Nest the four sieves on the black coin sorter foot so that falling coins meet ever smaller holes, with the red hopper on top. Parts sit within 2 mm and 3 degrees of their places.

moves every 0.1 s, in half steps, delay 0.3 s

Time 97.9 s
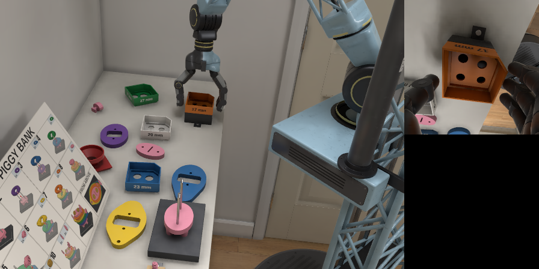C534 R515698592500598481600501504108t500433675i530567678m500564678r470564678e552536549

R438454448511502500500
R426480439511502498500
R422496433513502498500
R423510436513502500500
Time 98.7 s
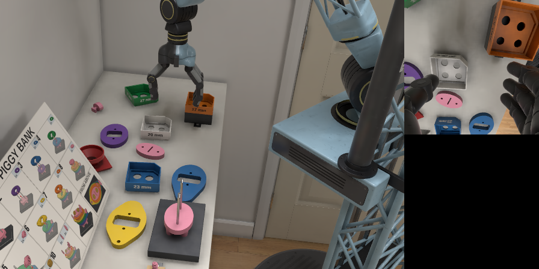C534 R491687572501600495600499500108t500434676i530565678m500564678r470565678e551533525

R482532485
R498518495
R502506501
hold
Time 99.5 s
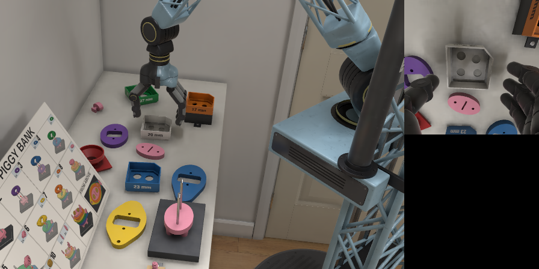C534 R482697564500600500600500499108t500434676i530565678m500564678r470565678e542540520

R498546499t500502500i500497500m500498500r500498500
R502536501t500505500i500494500m500495500r500495500
R500520500t500509500i500491500m500492500r500491500
R500508500t500511500i500489500m500490500r500489500
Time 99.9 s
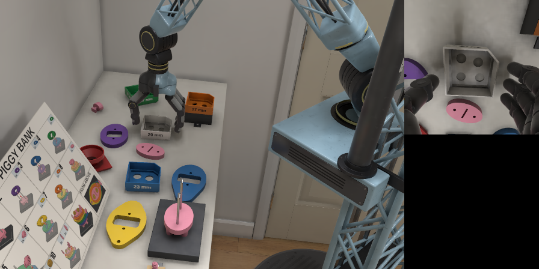C534 R481706564500600500600500499107t500434676i530565678m500564678r470564678e537545521

Ri500489500m500489500r500488500
Rt500507500i500494500m500495500r500495500
Rt500495500i500499500m500501500r500499500
Rt500504501i500497500m500497500r500497500
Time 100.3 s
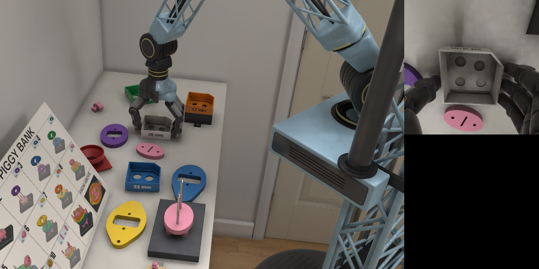C534 R481709564500600500600500499089t500442676i530554678m500555678r470554678e535546522

Rt500514500i500492500m500493500r500493500
Rt500522499i500490500m500488500r500490500
Ri500490500
Rt500523498i500486499m500486499r500486499
hold
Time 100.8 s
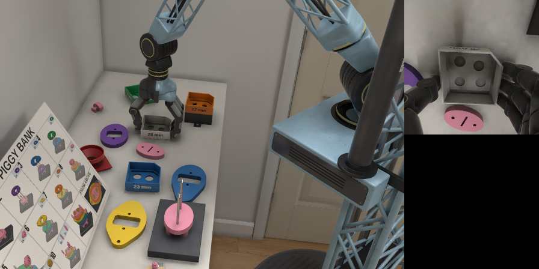C534 R481709564500600500600500499087t500442676i530552678m500552678r470552678e535546522

hold
R502482501
R502462501
R510434508
R521416514
R538412529501502498500
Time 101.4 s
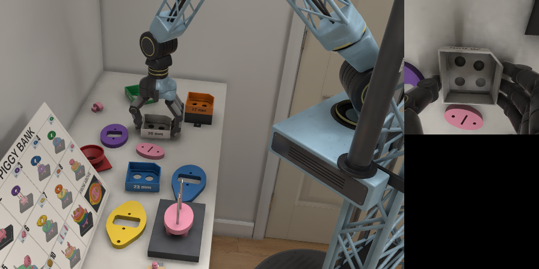C534 R481705564500600500600500499086t500442676i530552678m500552678r470552678e537544521

R553420541501504498500
R564436551500506500500
R574452559500506500500
R581470564498506499500
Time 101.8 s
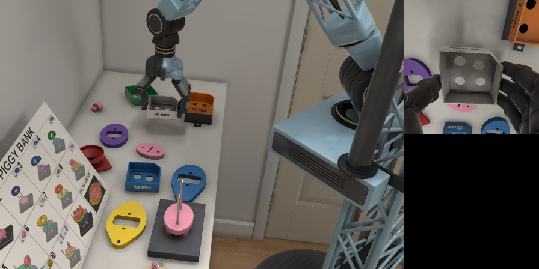C534 R489688570500600500600500498086t500442676i530552678m500552678r470552678e550534521

R581486564499506497500
R576508560
R567524550501504498500
R543532533
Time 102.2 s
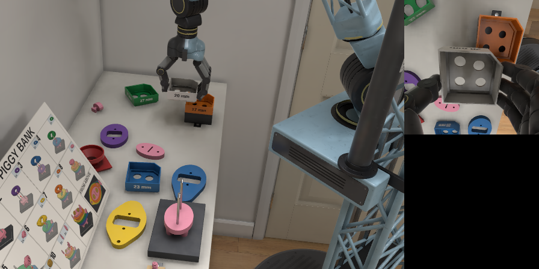C534 R505681583499600499600501493086t500442676i530552678m500552678r470552678e561527527

R522528516
R505516504
R502506501
hold
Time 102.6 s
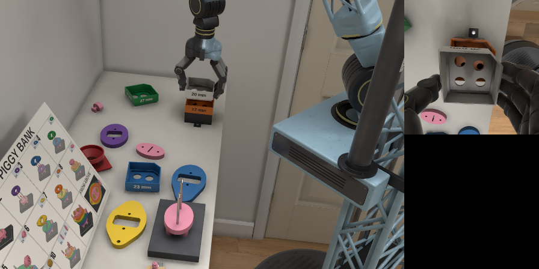C534 R515686590500600499600500492086t500442676i530552678m500552678r470552678e560528532

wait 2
R499504502
R501508504
R502510505
R502510505
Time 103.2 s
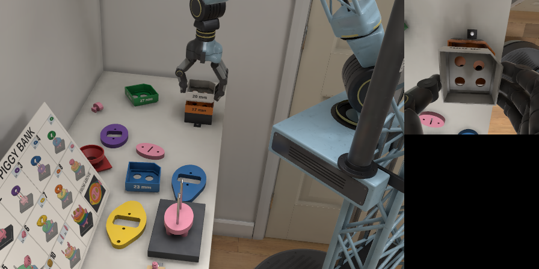C534 R515687590500600500600500492086t500442676i530552678m500552678r470552678e560529532

R501510503
R501510504
R502510505
R503510503
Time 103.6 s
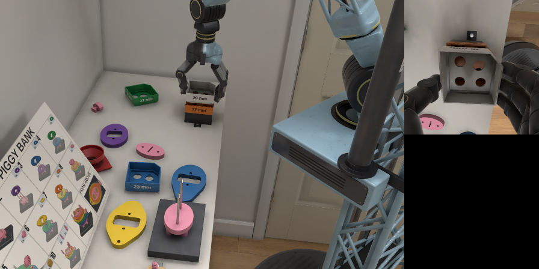C534 R515689591500600500600500492086t500442676i530552678m500552678r470552678e558530534

R502510501502500501500
R500510500
R500512500
hold
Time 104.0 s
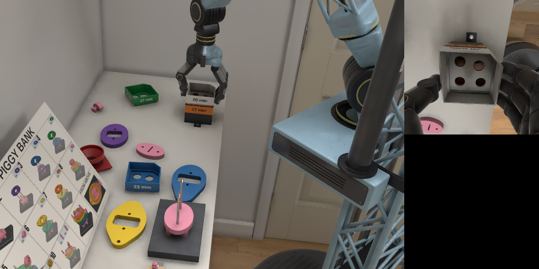C534 R515691592500600499600500492086t500442676i530552678m500552678r470552678e556531535

hold
hold
Rt500515499i500491499m500491499r500492499
Rt500503500i500498500m500498500r500498500
